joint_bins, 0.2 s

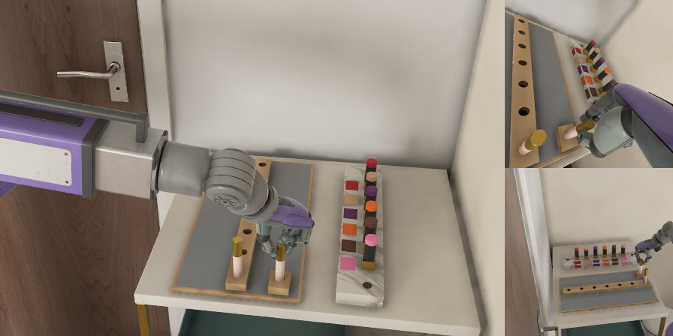R joints -16 82 63 30 -57 -54, 613 249 913, 0 0 -100, 51 86 0, 9, tips 16 36 121, 23 60 122, 7 59 123, -9 30 73, -17 31 64. Torso joints 690. Base. Camera 874 -530 1619, -31 77 -55, 93 37 0

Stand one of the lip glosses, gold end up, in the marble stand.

128 128 128 128 128 128 0 128 128 128 128 128 128 128 128 128 128 128 126 128 128 126 128 128 128 128
